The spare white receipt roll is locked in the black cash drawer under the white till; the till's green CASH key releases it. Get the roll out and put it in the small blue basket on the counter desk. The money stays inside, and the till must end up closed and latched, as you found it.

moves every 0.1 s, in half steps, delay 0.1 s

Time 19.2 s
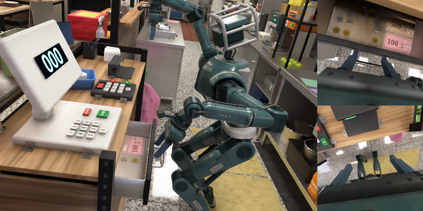C526 R502584633500600499505501600110e561551673 L510654463453588502504500600068e608611464

L418498503
L439498503
L466498501
L489500500
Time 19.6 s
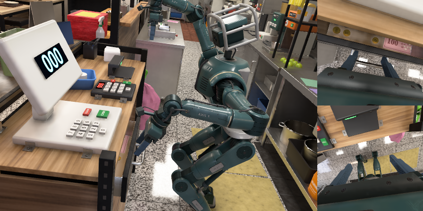C526 R502584633500600499505501600110e561551673 L494654464453588502504500600067e595613462

hold
hold
L499500501
L494500500
L490500502
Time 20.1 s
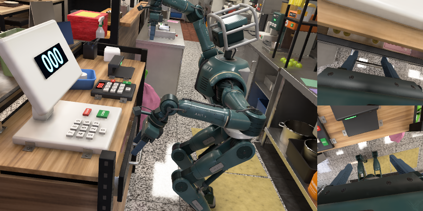C526 R502584633500600499505501600110e561551673 L493654463453588501503500600067e594613462

L489500500
L489500500
L487500499
L486500500
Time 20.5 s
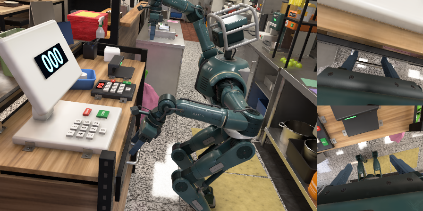C526 R502584633500600499505501600110e561551673 L491654464453588502504500600068e592614462

L487500499
L489500500
L487500499
L500500500500500500500
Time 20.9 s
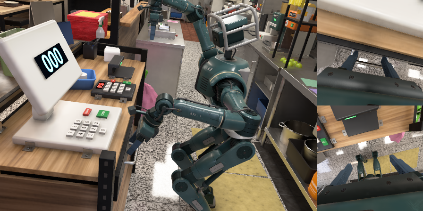C526 R502584633500600499505501600110e561551673 L490654464454589502504500600068e590614462

L500500500
hold
hold
hold
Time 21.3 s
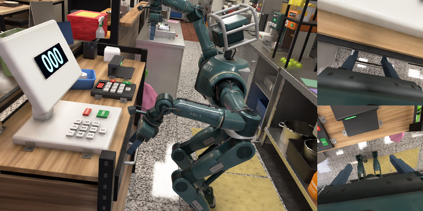C526 R502584633500600499505501600110e561551673 L490654464454589502504500600067e590614462

hold
L528490499
L557480498500498500540
L569462496501498501540
L564448497501500501536
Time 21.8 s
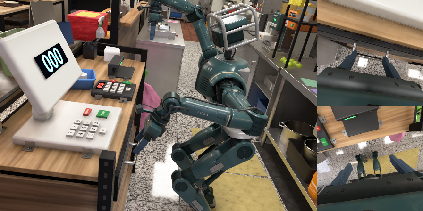C526 R502584633500600499505501600110e561551673 L499649463453588501503500600082e600612462

L554434498
L544428500
L534434499
L527448498
